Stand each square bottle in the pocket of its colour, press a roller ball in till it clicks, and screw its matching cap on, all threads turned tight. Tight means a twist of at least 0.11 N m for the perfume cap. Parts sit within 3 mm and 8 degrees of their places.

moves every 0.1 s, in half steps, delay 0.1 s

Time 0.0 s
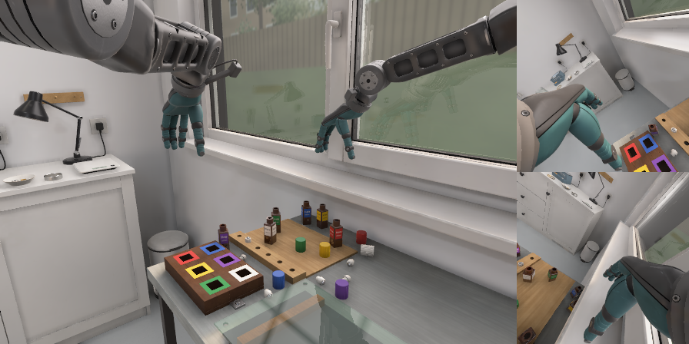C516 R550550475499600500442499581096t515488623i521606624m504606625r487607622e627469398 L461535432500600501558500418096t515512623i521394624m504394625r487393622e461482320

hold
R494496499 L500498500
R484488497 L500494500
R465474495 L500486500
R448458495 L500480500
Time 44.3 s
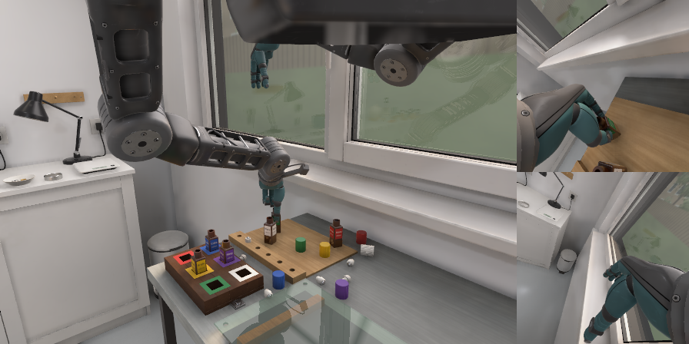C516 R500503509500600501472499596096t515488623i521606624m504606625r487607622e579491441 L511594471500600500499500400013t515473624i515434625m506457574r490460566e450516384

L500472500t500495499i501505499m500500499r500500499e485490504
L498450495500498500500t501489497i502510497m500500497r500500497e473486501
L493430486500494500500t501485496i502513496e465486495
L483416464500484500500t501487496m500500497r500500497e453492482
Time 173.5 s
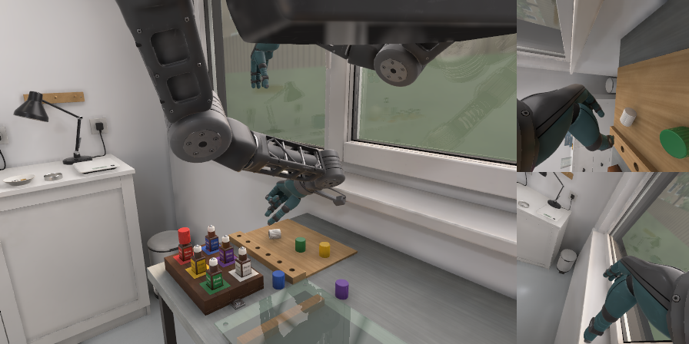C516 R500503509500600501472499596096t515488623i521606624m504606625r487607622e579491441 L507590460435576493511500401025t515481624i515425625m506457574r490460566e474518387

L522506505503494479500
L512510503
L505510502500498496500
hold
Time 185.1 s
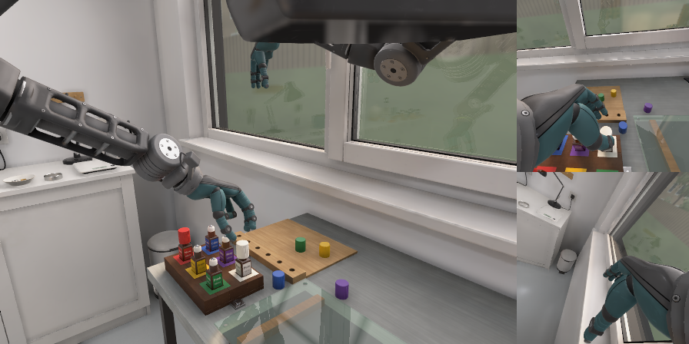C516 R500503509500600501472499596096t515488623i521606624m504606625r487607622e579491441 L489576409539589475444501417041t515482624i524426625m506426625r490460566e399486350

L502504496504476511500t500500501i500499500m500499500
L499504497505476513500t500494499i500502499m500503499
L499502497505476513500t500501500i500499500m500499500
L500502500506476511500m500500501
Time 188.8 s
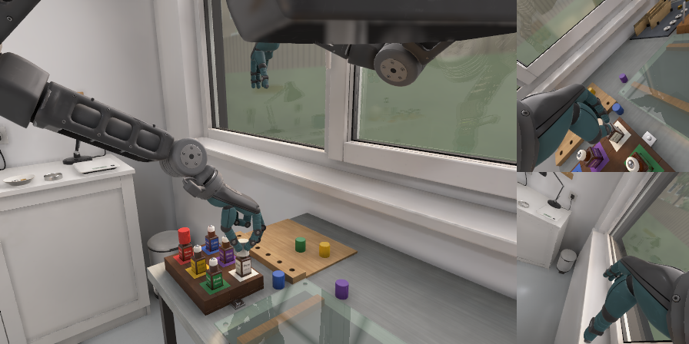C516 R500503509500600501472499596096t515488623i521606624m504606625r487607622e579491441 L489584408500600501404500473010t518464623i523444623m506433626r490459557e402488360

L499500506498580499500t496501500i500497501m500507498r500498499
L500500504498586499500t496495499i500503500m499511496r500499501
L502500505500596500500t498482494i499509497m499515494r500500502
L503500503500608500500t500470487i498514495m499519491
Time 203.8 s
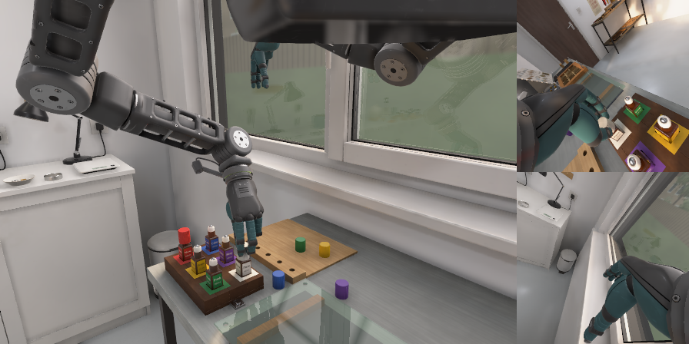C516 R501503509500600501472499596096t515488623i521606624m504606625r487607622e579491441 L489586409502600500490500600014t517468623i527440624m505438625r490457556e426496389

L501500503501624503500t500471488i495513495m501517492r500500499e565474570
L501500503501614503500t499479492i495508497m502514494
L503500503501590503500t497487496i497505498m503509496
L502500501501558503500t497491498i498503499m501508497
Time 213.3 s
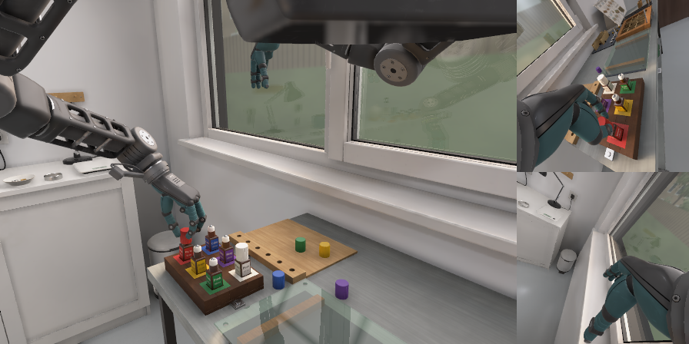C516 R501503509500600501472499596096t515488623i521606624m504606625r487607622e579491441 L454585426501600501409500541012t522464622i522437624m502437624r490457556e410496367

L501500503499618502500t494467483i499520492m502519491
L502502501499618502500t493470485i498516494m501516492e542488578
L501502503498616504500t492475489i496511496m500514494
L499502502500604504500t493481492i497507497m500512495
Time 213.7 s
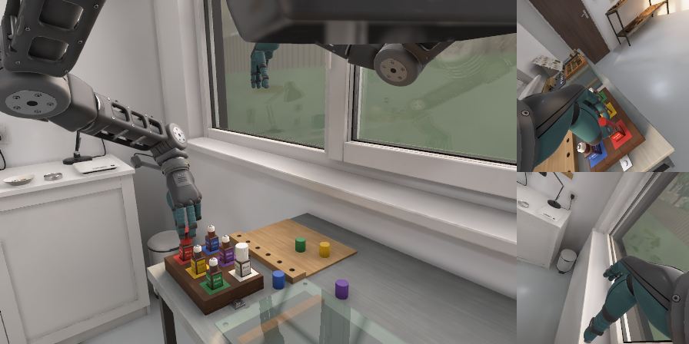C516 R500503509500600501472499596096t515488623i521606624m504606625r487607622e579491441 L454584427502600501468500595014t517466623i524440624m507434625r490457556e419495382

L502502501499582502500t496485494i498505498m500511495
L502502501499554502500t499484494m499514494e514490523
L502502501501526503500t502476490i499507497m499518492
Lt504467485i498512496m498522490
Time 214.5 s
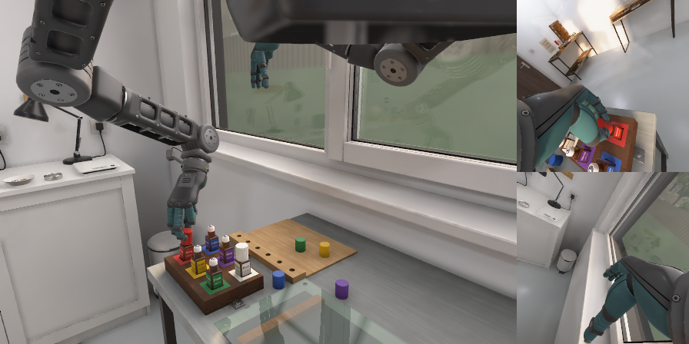C516 R501503509500600501472499596096t515488623i521606624m504606625r487607622e579491441 L455585427500600500520500598014t512467623i523442623m507433625r490457556e422493386

Lt503476490i498508497m499515494
Lt499499500i500499500m503503499
L503500497500486500500t498504501i500495501m504499500
L503500499500456500500t498505500i500494500m502497499
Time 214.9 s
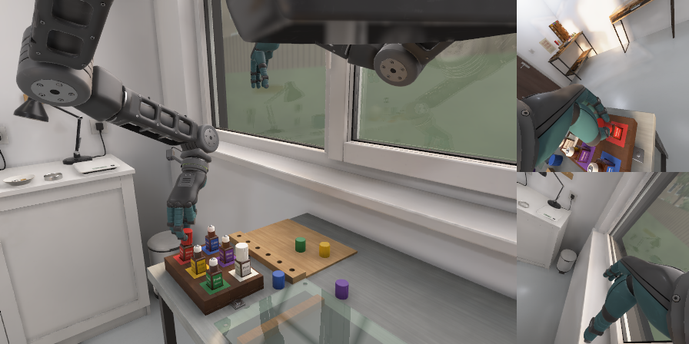C516 R500503509500600501472499596096t515488623i521606624m504606625r487607622e579491441 L454584427500600500517500599015t513468623i523443623m506432625r490457556e421493386

L503502499500424500500t500508500i500491501m501495500r500501502
L500502500500398500500t501509501i500489502m501495500r500501505
L500500500501382498500t502506501i500489502m500497500r500501505e463508445
L498500499501376498500t502503501m500502500r500501505
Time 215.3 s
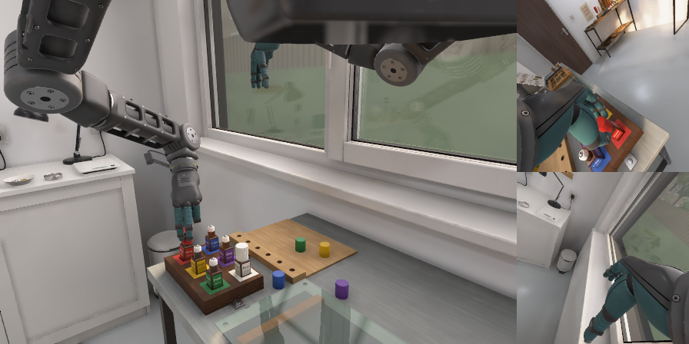C516 R501503509500600501472499596096t515488623i521606624m504606625r487607622e579491441 L455585427500600500463500593031t513475624i523432625m507427625r490458559e419496381

L496500498500376500500i500499500r500501505
L497500497500376500500r500501505e449494408
L499500497501376498500
L499500497503376499500
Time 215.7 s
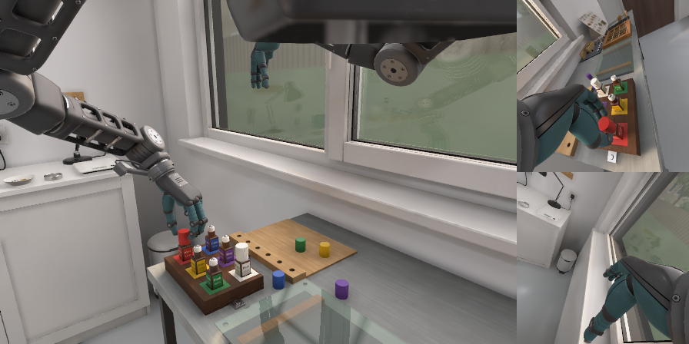C516 R501503509500600501472499596096t515488623i521606624m504606625r487607622e580491441 L454585427500600500402500519033t515477624i523429625m507429625r490459566e407495361

L501500498503386499500e463474416
L501498498503406499500
L500498500500422500500
L503500497500428500500
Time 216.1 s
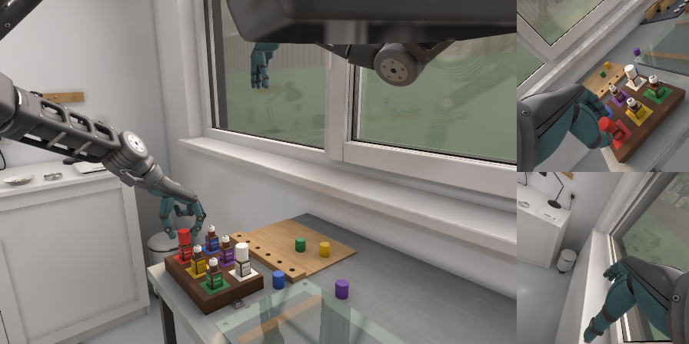C516 R501503509500600501472499596096t515488623i521606624m504606625r487607622e580491441 L454585427500600500413500451033t515477624i523429625m507429625r490459566e401490347

L505500498501432498500e498504455
L503500497501436498500e512528444
L503502499500438500500e523544438
L502500501500436500500
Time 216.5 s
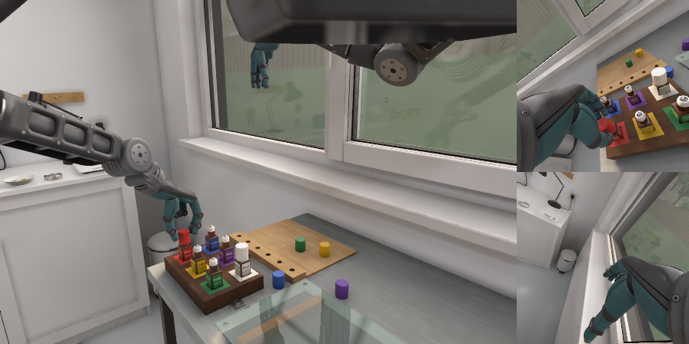C516 R501503509500600500472499596096t515488623i521606624m504606625r487607622e579491441 L455584426501600500444500417033t515477624i523429625m507429625r490459566e402494337

L502500501500428500500
L500500500502418501500e559570441
L502502501501410503500
L502502501499396502500
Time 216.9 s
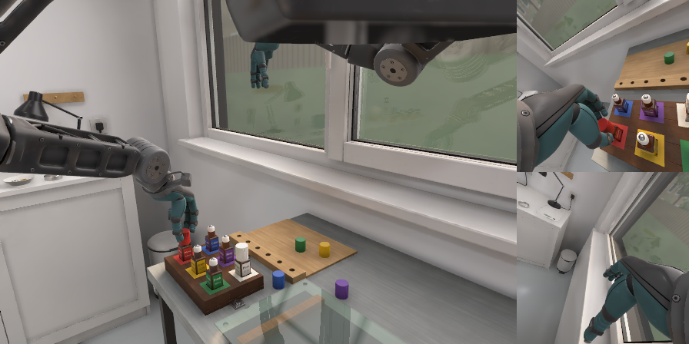C516 R500503509500600501472499596096t515488623i521606624m504606625r487607622e579491441 L455584426501600500488500401033t515477624i523429625m507429625r490459566e409503328

L501500503499384502500
L499500502501376503500e644598496
L502500501501380503500
L504500502499400502500
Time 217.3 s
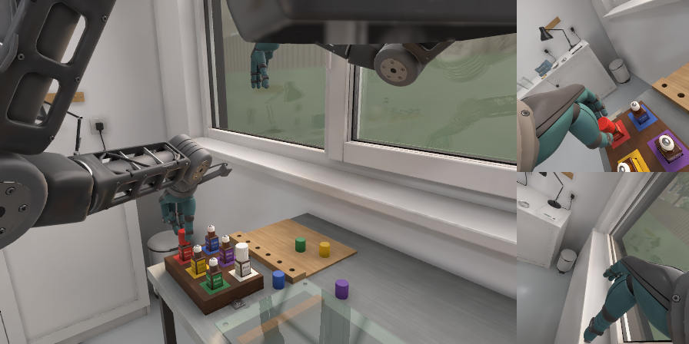C516 R501503509500600500472499596096t515488623i521606624m504606625r487607622e579491441 L455585426501600501571500430033t515477624i523429625m507429625r490459566e440526323

L504500502499426502500
L504500502499460502500
hold
L502500501498498499500
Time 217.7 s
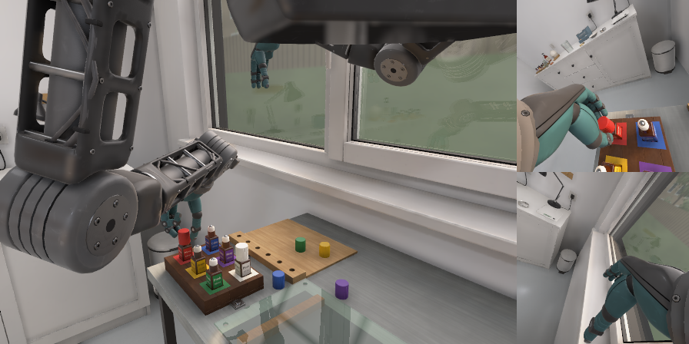C516 R501503509500600501472499596096t515488623i521606624m504606625r487607622e579491441 L455585427500600501591500458033t515477624i523429625m507429625r490459566e452531327

hold
L501500503500500500500
hold
L500500500
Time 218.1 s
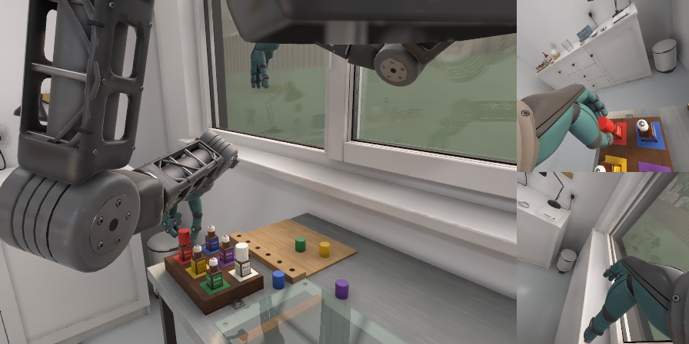C516 R501503509500600501472499596096t515488623i521606624m504606625r487607622e579491441 L455585427500600500591500459033t515477624i523429625m507429625r490459566e453531328

hold
Lt500495500i500506500m500504500
Li500509500
L497500501i500504500m500504500
Lt500496500i500504500m500504500
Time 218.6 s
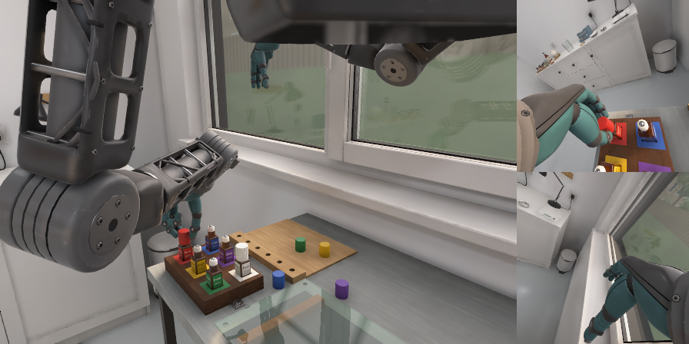C516 R501503509500600501472499596096t515488623i521606624m504606625r487607622e579491441 L455585427500600500591500458024t515473624i523435625m507433625r490459566e453531328

L499500502t500496500m500504500
Lt501489497i499506499m499505498r500500499
L500500500502506501500t504469488i498515495m499514494r500500497e487496499
L500500500502526501500t507454474i497523490m499522488e464488487
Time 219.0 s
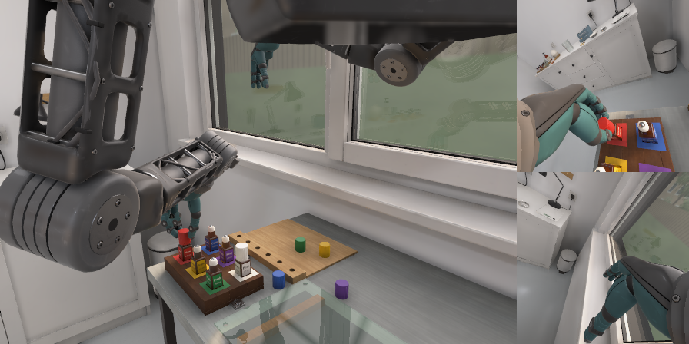C516 R501503509500600501472499596096t515488623i521606624m504606625r487607622e579491441 L455585427500600501590500457018t515469624i523437625m506436625r490459565e452531328

L498500499500552500500t506455473i497524489m499522488r500500497
L498500499500580500500t506456474i495525489m497524488r500500497
L500500500500602500500t506459478i492521491m493524489e379436471
L498500499500612500500t508467484i491510496m495521491r500500497
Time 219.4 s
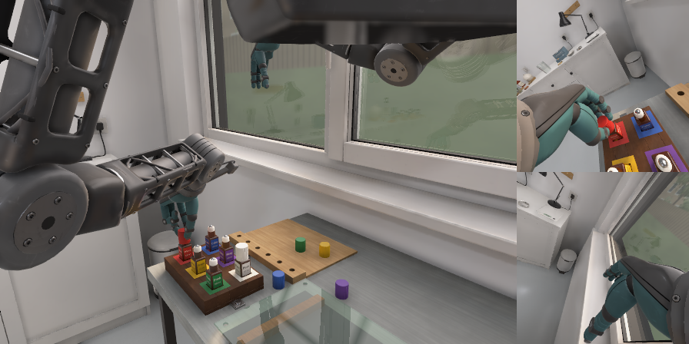C516 R501503509500600501472499596096t515488623i521606624m504606625r487607622e579491441 L455585427500600501566501424012t512465623i530445623m509433625r490459561e441527323

L498500499500614500500t510475490i493506498m496518493r500499497
L499502497498612499500t513482494i498504499m494515494
L499502497498606499500t509490497i499501500m498511496r500499497
L494500499499590497500t503494498i499501499m499507497
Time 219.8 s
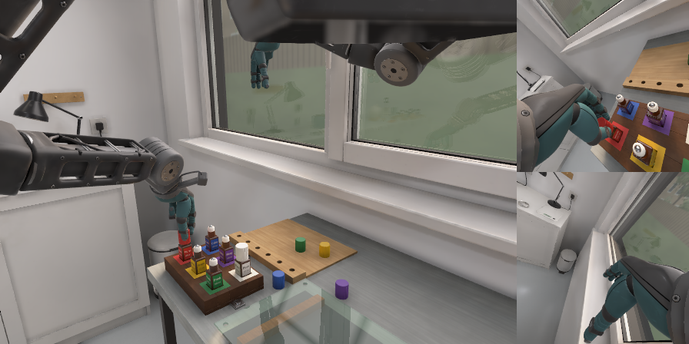C516 R500503509500600501472499596096t515488623i521606624m504606625r487607622e580491441 L455585426499600500483500401015t519468624i524439625m506435625r490458558e411505327

L496500500499576497500t498496499i499502499m500504498r500499498
L497500501501570498500t496494499i499504499m500506498
L497500501500566500500t496484495i499507498m500509496r500499501e469450561
L495500502500564500500t499471488i498513495m500515493
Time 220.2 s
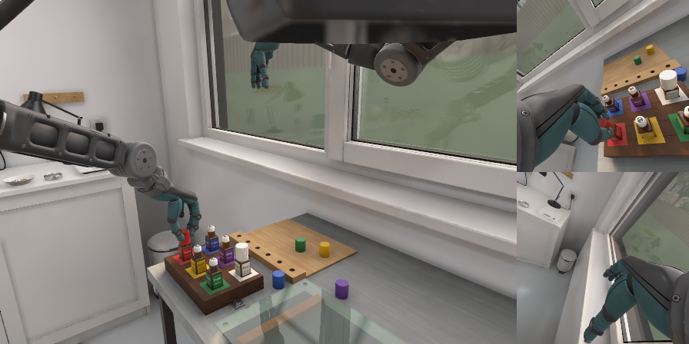C516 R501503509500600501472499596096t515488623i521606624m504606625r487607622e579491441 L455585426500600500437500423016t519469624i523439625m506436625r490457556e402493339

L495500502500562500500t500464483i498516494m499518491
L500500500499562497500t500468486i498514495m499517492r500500499
L502500501498576499500t499470487i498513495
L501500503500594500500t498474489i497511496m501515493
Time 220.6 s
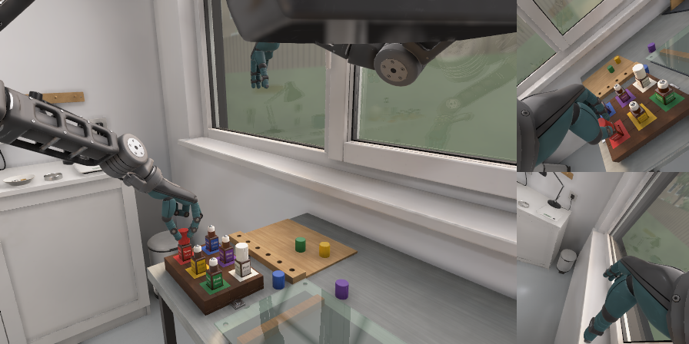C516 R501503508500600501472499596096t515488623i521606624m504606625r487607622e579491441 L454585426500600500409500459013t519466624i524441624m504436625r490457556e402492347

L500500504500608500500t496481493i498506498m501511495
L501500503500614500500t495485495i499504499m501510496
L501500503500616500500t495489496i499503499m501508497
L501502503500616500500t495492497i499502499m501508497e543508595
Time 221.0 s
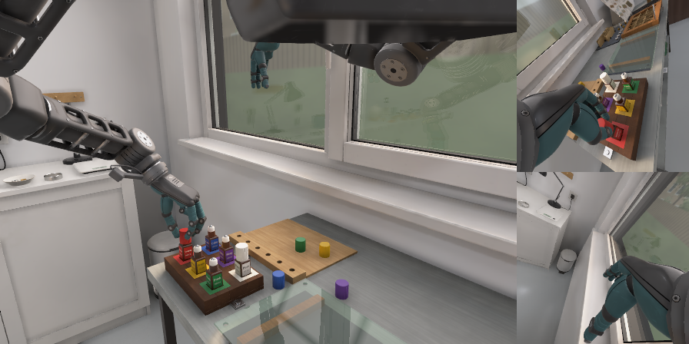C516 R500503509500600501472499596096t515488623i521606624m504606625r487607622e579491441 L454585426501600501406500535015t516468624i524440625m506435625r490457556e409497362

L501502503499616502500t496493498i499501500m501507498
L501500503499618502500t497490497i500502499m500509496
L504502502499618502500t499481493i499506498m500513494e543488576
L502502501499616502500t501475491i499509497m499516493
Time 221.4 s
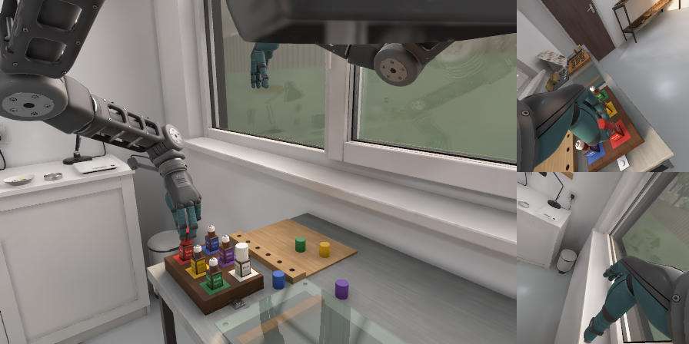C516 R500503509500600501472499596096t515488623i521606624m504606625r487607622e579491441 L454585427502600501453500588017t514469624i523441624m506435625r490457556e416498375

L501500503501600503500t501474490
L502500501501578503500t501471488i498510497m499518492
L500500500501548503500t501472489i498509497
Lt500478492i498506498m500515494
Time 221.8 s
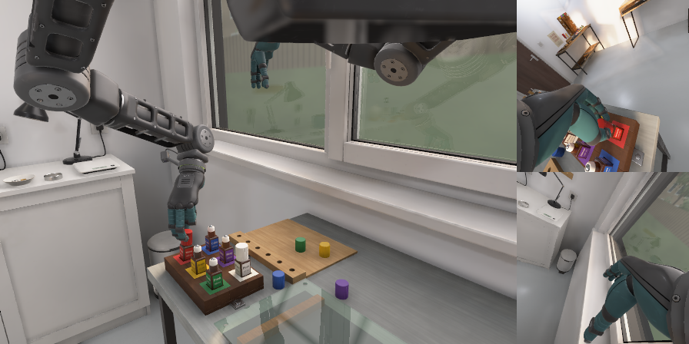C516 R501503509500600501472499596096t515488623i521606624m504606625r487607622e580491441 L454585427501600500517499599015t515468624i523442624m506435625r490457556e422495385

L499502502499504502500t499486495i499502499m500510496r500499499
Lt499490497i499500500m500508497
Lt499493498i500499500m500507497
Lt499492498m500509497
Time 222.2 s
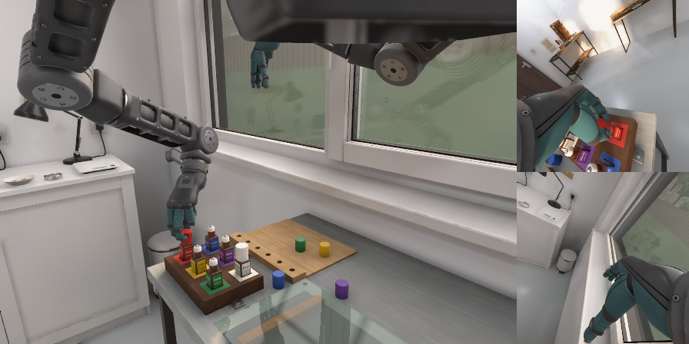C516 R500503509500600501472499596096t515488623i521606624m504606625r487607622e580491441 L454585427500600500519500598017t514469624i523440625m507434625r490456555e422495385

L503500499t499496499m500504499
Lt500499500m499500500
L502500501500480500500t500502500i500498500m500498500
L500500500500450500500t500504500i500496500m500496500e490502489
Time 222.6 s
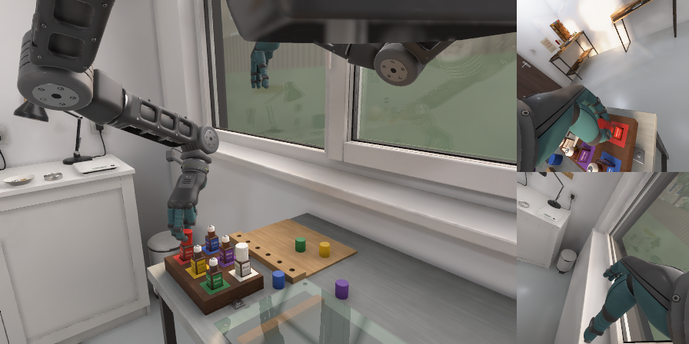C516 R501503509500600501472499596096t515488623i521606624m504606625r487607622e580491441 L455585427500600500518500598018t514470624i523440625m506433626r490456555e422495385

L498502499500418500500t500508500i500491501m500493500r500502503
L497500501500394500500t501506500i500490501r500503506
L498500499500380500500i500494500m500497500r500502507
L498500499500376500500m500502500r500502506e453502427
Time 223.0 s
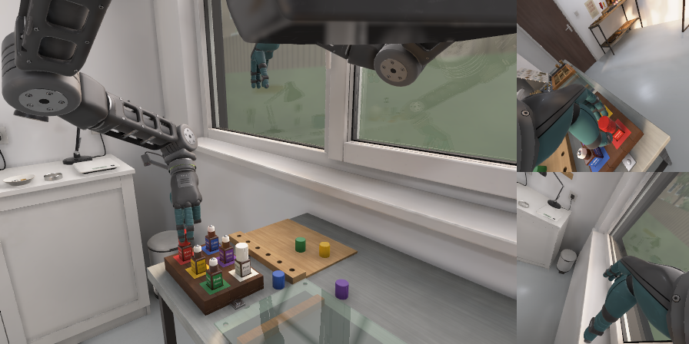C516 R501503509500600501472499596096t515488623i521606624m504606625r487607622e579491441 L455585427500600500448500585034t515477624i523429626m506426626r490459560e417497377

L499500497501376498500r500501505
L498500499503376499500
L499500497502376501500r500500502e451484402
L499500497500378500500r500500501
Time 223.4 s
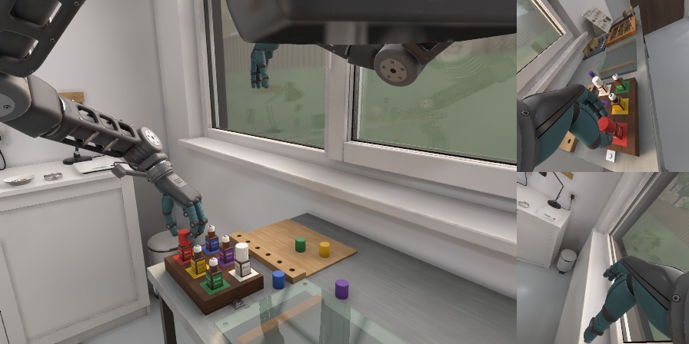C516 R500503509500600501472499596096t515488623i521606624m504606625r487607622e579491441 L454585427500600500403500525033t515477624i523429625m506429626r490460565e409497364

L501498498501390498500
L501498498503410499500
L503500499503424499500
L503502499503430499500
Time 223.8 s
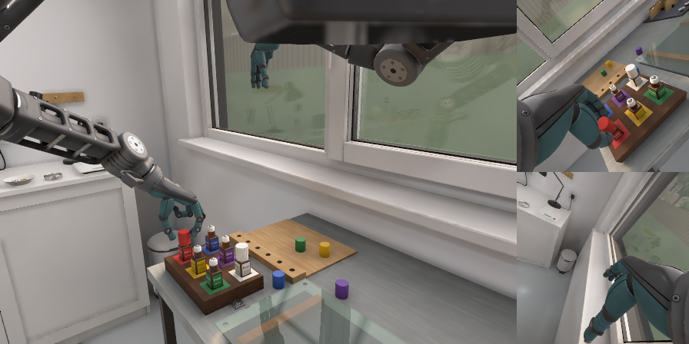C516 R501503509500600501472499596096t515488623i521606624m504606625r487607622e579491441 L454585427500600500414500448033t515477624i523429625m506429626r490460566e401491346

L503500499500432500500e500506454
L505498498500434500500e517532442
L505500498500434500500e528548436
L503502499500432500500
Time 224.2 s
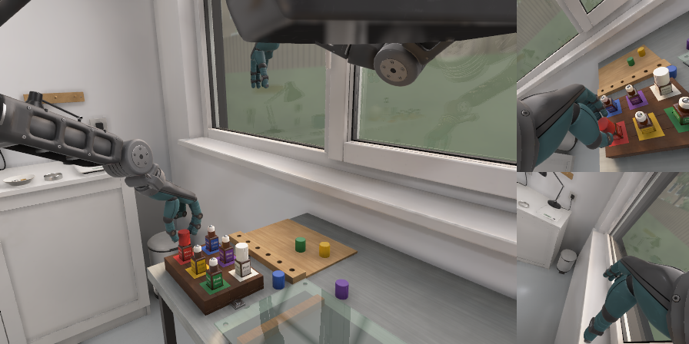C516 R500503509500600501472499596096t515488623i521606624m504606625r487607622e579491441 L455585426500600500442500418033t515477624i523429625m506429626r490460566e402493339

L499500502502424501500
L499500502502416501500e570576439
L502502501502402501500
L500502500499388502500
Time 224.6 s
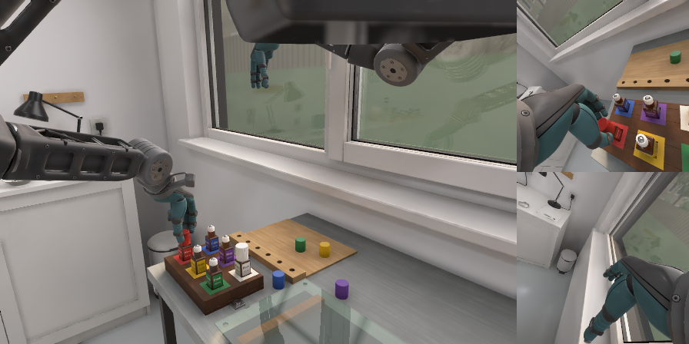C516 R500503509500600501472499596096t515488623i521606624m504606625r487607622e579491441 L455585426501600500494500400033t515477624i523429625m506429626r490460566e411506326

L502500501499378502500e643600482
L501500503499376502500
L501500503499386502500
L504502502499408502500
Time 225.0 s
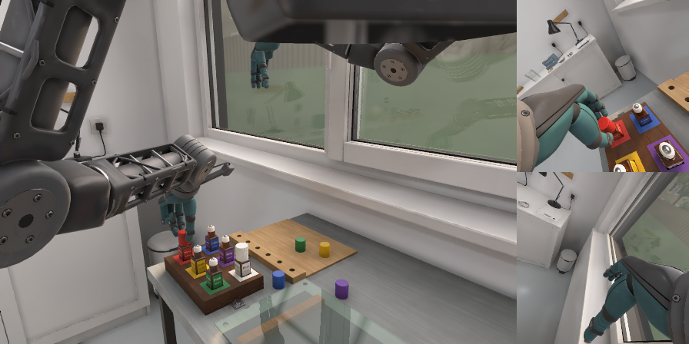C516 R501503509500600501472499596096t515488623i521606624m504606625r487607622e579491441 L454585426501600500571499429033t515477624i523429625m506429626r490460566e438525321

L504500502499440502500
L504500502499472502500
hold
L502500501
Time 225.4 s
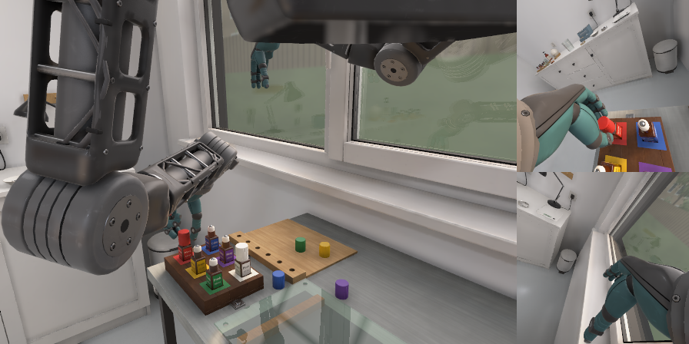C516 R501503509500600501472499596096t515488623i521606624m504606625r487607622e579491441 L455585426500600500591500459033t515477624i523429625m506429626r490460566e455532326

hold
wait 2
L499500502t500496500i500504500m500506499
L500500504
Lt500496500m500505500
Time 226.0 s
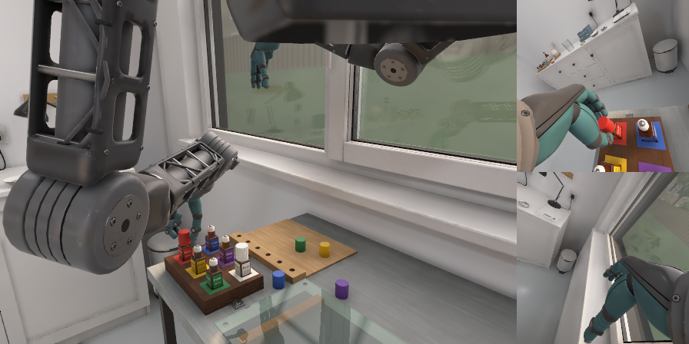C516 R501503509500600501472499596096t515488623i521606624m504606625r487607622e579491441 L455585427500600500591500459029t515475624i523431625m506432625r490460566e455532327

L500500500500502500500t500496500i500504500m500504500
L500500500500522500500e468492488
L500500500500550500500t500496500i500504500m500501500
L496500498500580500500t500493498m500504498
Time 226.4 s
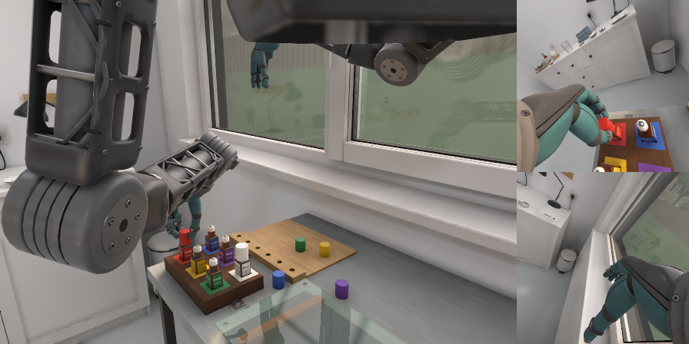C516 R501503509500600501472499596096t515488623i521606624m504606625r487607622e579491441 L455585427500600500589500454022t515472624i523435625m506435625r490460566e453531327

L499500497500600500500t502475491i499510497m499512495r500499498e377442466
L500500500500612500500t504462482i498518493m499519491r500500497
L500498500501614498500t505457476i497522490m499522488r500500497
L500498500501614498500t506455473i496524489m499524487r500500497
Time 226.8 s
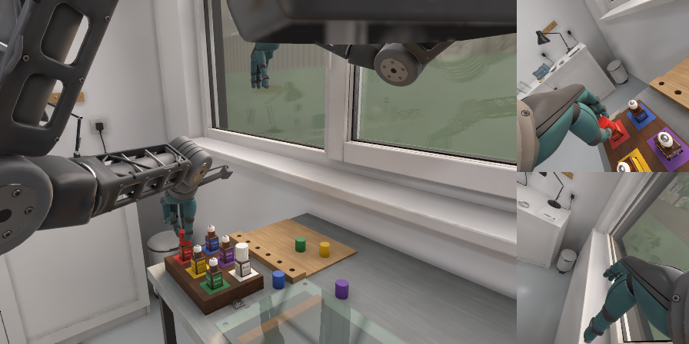C516 R501503509500600501472499596096t515488623i521606624m504606625r487607622e579491441 L455585427499600500542500409017t516468623i524437625m506437625r490459564e431521321

L498500499501610498500t505459476i496522490m499523488r500500497
L496500500501594498500t504462479i496520491m500522489
L496498500499580497500t503466483i496517493m498519491r500499497
L501500498499572497500t503472488i495513495m495516493
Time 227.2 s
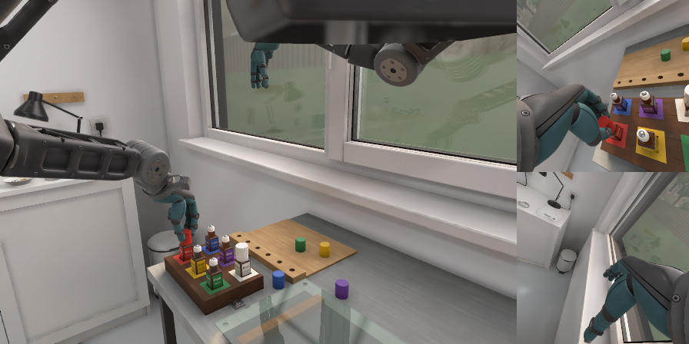C516 R500503509500600501472499596096t515488623i521606624m504606625r487607622e580491441 L455585427499600501469500405016t515468623i526438625m510436625r490460560e408503329

L497500501499568497500t504479493i497508497m497512495r500499497e466450562
L497500501498564499500t503486495i499506498m500509496r500499497
L497498503500562500500t502487496
L502500501498564499500r500499499
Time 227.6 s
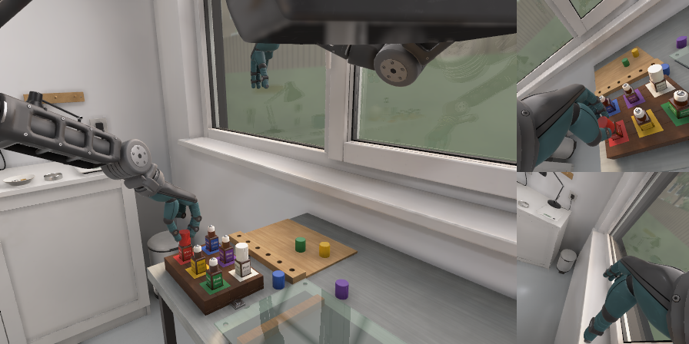C516 R500503509500600501472499596096t515488623i521606624m504606625r487607622e579491441 L454586426499600500428500430017t516469624i524436625m506436625r490458557e401493341

L502500501498580499500t500479493i498511497m500511496
L501498503501598498500t502469486i497516494m500516493r500499500
L501498503501610498500t502465483i497518493m500518491
L502498501500614500500t503461480i497520492m500520490e535518590
